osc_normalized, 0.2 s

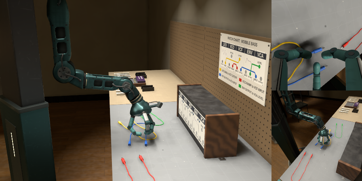R 317 -213 37, -18 -45 -88, -97 -7 24, 27, tips 0 -23 136, 19 11 136, -19 11 136. Base. Camera -482 -1096 576, 62 73 -27, 76 -65 -2

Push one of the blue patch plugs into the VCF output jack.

[-0.004, -0.019, -0.026, 0.000, 0.000, 0.000, 0.62, 0.000, 0.000, 0.000, 0.000, 0.000, 0.000, 0.000, 0.000, 0.000, 0.000, 0.000, 0.000]
